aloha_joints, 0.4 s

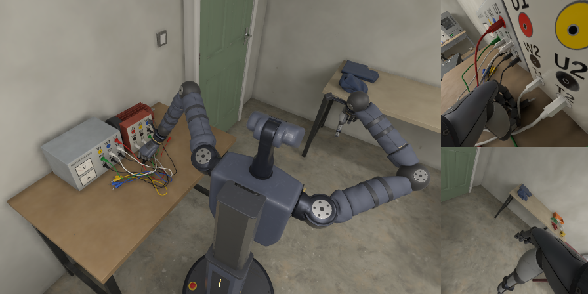R joints 119 47 -78 106 -94 97 -122, 506 -186 397, 0 0 -100, 100 0 0, 96, tips 15 -12 123, 21 106 124, 4 106 125, -13 107 122, -28 104 102. L joints 123 40 135 99 -43 27 -27, 181 680 -1, 5 20 -98, 96 -28 0, 0, tips 17 -37 106, 19 -53 108, 6 -45 63, -10 -42 56, -22 -41 51. Torso joints 657. Base. Camera -583 -149 1107, 66 32 -68, 49 -87 7
[2.146, 0.697, 2.355, 1.721, -0.759, 0.474, -0.468, 0.00, 0.017, -0.037, 0.106, 0.019, -0.053, 0.108, 0.006, -0.045, 0.063, -0.010, -0.042, 0.056, -0.022, -0.041, 0.051, 2.069, 0.816, -1.366, 1.845, -1.641, 1.691, -2.127, 1.00, 0.015, -0.012, 0.123, 0.021, 0.106, 0.124, 0.004, 0.106, 0.125, -0.013, 0.107, 0.122, -0.028, 0.104, 0.102, 0.657, 0.000, 0.000, 0.000]

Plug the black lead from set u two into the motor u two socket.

[2.213, 0.646, 2.295, 1.805, -0.759, 0.455, -0.476, 0.00, 0.018, -0.044, 0.103, 0.020, -0.048, 0.105, 0.006, -0.045, 0.063, -0.010, -0.042, 0.056, -0.021, -0.041, 0.052, 2.068, 0.818, -1.366, 1.846, -1.641, 1.691, -2.128, 1.00, 0.015, -0.012, 0.123, 0.021, 0.106, 0.124, 0.004, 0.106, 0.125, -0.013, 0.107, 0.122, -0.028, 0.104, 0.102, 0.657, 0.000, 0.000, 0.000]
